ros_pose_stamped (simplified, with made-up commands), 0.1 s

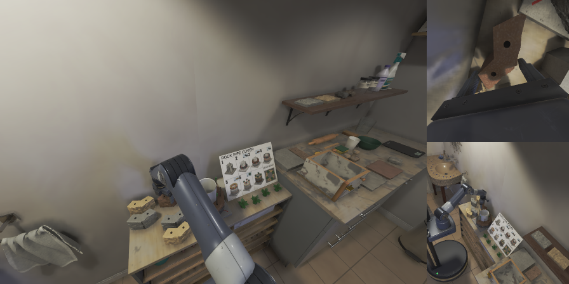R 640 162 71, 1 0 -100, -77 -64 -1, 88. Base. Camera 24 118 829, 77 -34 -54, -40 -92 0
pose: {position: {x: 0.6401, y: 0.1616, z: 0.0711}, orientation: {x: -0.905, y: 0.426, z: -0.005, w: 0.003}}
gripper: {position: 0.0882}
base: {forward: 0.0000, left: 0.0000, turn_left: 0.000}

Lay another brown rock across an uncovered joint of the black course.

pose: {position: {x: 0.6405, y: 0.1615, z: 0.0712}, orientation: {x: -0.905, y: 0.426, z: -0.005, w: 0.003}}
gripper: {position: 0.0602}
